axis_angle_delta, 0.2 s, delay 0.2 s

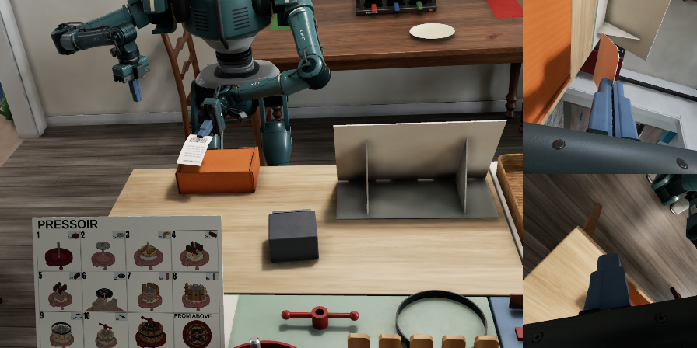R 327 -262 218, 0 -1 -100, -86 51 -1, 0. L 472 -40 148, 96 -24 -15, 15 -3 99, 0. Base. Camera 2100 370 1021, -84 -13 -52, -9 99 -9

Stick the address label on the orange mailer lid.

left position: 0.1 0.0 0.0; gripper: 0.0
base: -1.2 -2.6 4.1
